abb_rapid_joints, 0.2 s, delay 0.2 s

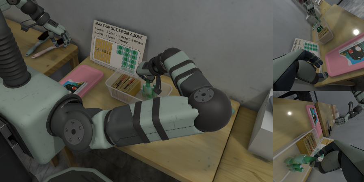R joints 139 59 46 125 31 -19 -118, 440 -156 162, 40 3 -92, -8 100 0, 4, tips 13 26 104, 13 49 105, 6 38 53, -8 36 47. L joints 140 80 59 119 64 -28 -102, 399 282 174, 1 0 -100, -47 88 -1, 23, tips 12 -22 104, 18 -57 105, 4 -57 106, -11 -57 102. Torso joints 619. Base. Camera -146 -520 795, 57 41 -71, 57 -82 -1
T_ROB_R: MoveAbsJ [139.1,58.9,45.6,124.9,31.2,-18.8,-118.5], vmax, fine, tool0;
T_ROB_R: g_MoveTo 4.4;
T_ROB_R: Set_thumb [12.8,26.5,104.4];
T_ROB_R: Set_index [13.2,48.8,105.5];
T_ROB_R: Set_middle [5.8,38.2,52.6];
T_ROB_R: Set_ring [-8.2,35.8,46.5];
T_ROB_L: MoveAbsJ [140.1,80.0,59.1,119.3,64.5,-28.3,-102.0], vmax, fine, tool0;
T_ROB_L: g_MoveTo 22.6;
T_ROB_L: Set_thumb [12.2,-21.7,104.2];
T_ROB_L: Set_index [17.7,-56.7,105.1];
T_ROB_L: Set_middle [3.7,-57.0,105.7];
T_ROB_L: Set_ring [-10.7,-56.8,102.3];
Set_torso [619.5];
Set_base [0.0,0.0,0.0];

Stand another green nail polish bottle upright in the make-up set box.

T_ROB_R: MoveAbsJ [133.8,59.5,42.9,122.1,26.0,-22.6,-130.8], vmax, fine, tool0;
T_ROB_R: g_MoveTo 0.0;
T_ROB_R: Set_thumb [14.4,39.7,100.1];
T_ROB_R: Set_index [16.2,35.4,100.3];
T_ROB_R: Set_middle [5.8,37.6,53.2];
T_ROB_R: Set_ring [-8.1,35.4,46.9];
T_ROB_L: g_MoveTo 23.2;
T_ROB_L: Set_thumb [12.5,-21.0,104.2];
T_ROB_L: Set_index [17.7,-56.7,105.2];
T_ROB_L: Set_ring [-10.7,-56.3,102.3];
Set_base [-0.1,0.0,0.0];
